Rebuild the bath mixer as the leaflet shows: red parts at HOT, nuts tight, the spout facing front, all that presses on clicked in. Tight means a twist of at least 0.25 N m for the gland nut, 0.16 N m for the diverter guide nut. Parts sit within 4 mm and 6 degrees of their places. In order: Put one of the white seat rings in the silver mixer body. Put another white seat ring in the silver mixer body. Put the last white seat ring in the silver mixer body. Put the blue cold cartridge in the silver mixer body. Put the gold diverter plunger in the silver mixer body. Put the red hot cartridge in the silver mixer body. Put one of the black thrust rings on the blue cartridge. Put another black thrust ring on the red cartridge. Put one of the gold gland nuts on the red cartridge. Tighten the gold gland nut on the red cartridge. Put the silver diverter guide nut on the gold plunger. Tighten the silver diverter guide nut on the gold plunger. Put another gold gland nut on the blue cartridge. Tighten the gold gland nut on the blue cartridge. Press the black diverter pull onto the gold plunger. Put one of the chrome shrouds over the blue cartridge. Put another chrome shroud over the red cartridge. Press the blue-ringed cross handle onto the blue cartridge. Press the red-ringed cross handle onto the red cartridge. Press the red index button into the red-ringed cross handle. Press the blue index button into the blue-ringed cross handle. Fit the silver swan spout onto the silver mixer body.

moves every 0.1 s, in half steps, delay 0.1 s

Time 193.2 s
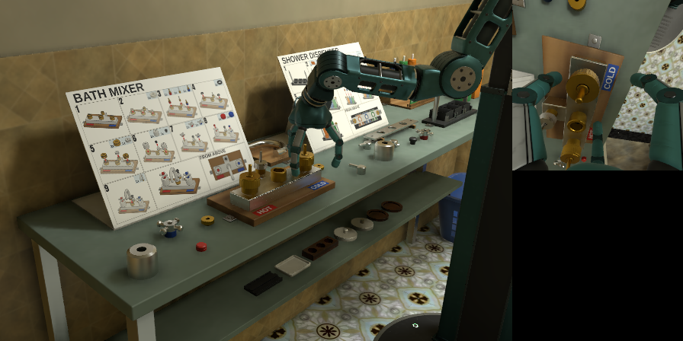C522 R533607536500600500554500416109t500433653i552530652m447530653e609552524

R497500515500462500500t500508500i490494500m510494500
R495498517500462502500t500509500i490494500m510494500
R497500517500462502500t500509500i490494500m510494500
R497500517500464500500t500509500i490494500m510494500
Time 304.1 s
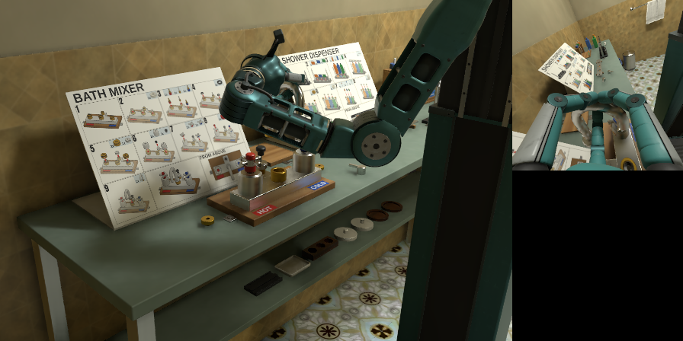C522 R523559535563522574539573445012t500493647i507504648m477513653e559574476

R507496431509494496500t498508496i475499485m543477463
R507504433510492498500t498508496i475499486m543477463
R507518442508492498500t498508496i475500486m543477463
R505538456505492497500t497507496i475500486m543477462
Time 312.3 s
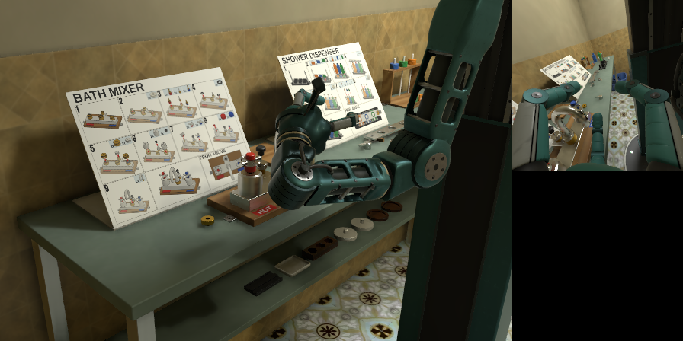C522 R538566490555504583555573460063t500461652i534520653m464521652e575578466

hold
hold
R500500500
hold
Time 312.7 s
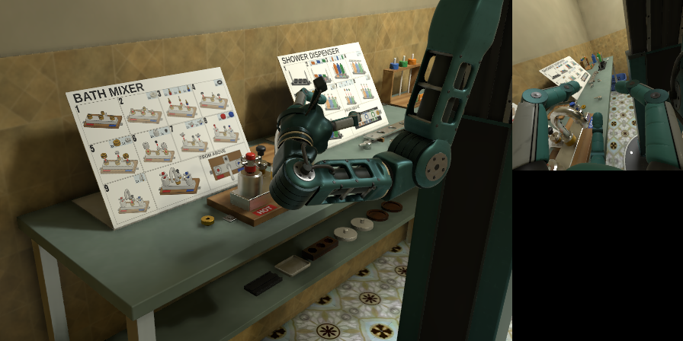C522 R539566490555503583555573460064t500460652i534520653m465520652e575578466

hold
hold
hold
hold
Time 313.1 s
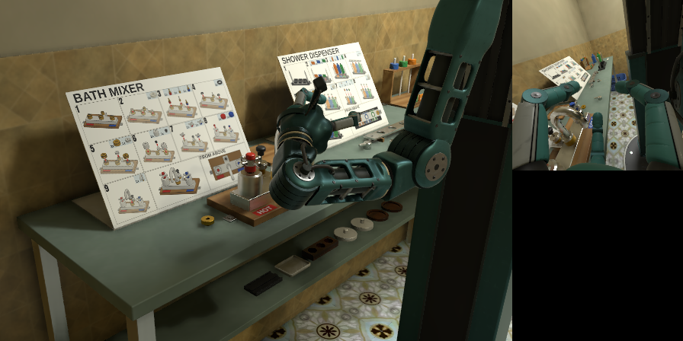C522 R539566490555503583555573460064t500460652i534520653m465520652e575578466

done
